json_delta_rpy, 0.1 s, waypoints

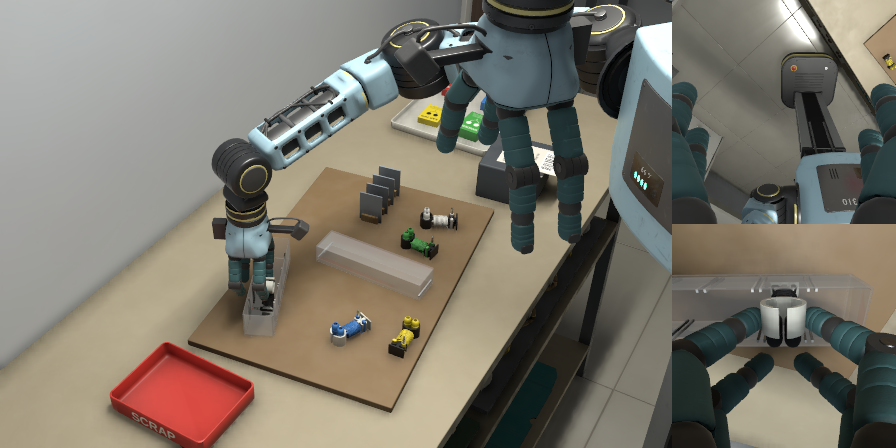R 540 -374 71, -3 -1 -100, 41 91 -2, 24, tips 19 -20 131, 19 20 131, -19 15 130, -19 -16 130. L 462 197 634, 0 0 -100, 0 -100 0, 112, tips 19 66 131, 19 -66 131, -19 -66 131, -19 66 131. Base. Camera 766 705 1040, -25 -75 -61, -95 32 0

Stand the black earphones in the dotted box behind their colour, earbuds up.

{"right": {"position": {"x": -0.3, "y": 0.0, "z": 0.6}, "grip": 0.23, "thumb": {"thumb_x": 0.0, "thumb_y": -2.3, "thumb_z": 0.2}, "index": {"index_x": 0.0, "index_y": 2.1, "index_z": 0.1}, "middle": {"middle_x": 0.0, "middle_y": 2.0, "middle_z": 0.0}, "ring": {"ring_x": 0.0, "ring_y": -2.0, "ring_z": 0.0}}, "left": {"position": {"x": -0.2, "y": -0.7, "z": 0.0}, "rotation": {"roll": 0.0, "pitch": -0.1, "yaw": 0.0}}, "base": {"forward": 0.3, "left": -0.2, "turn_left": 0.1}}
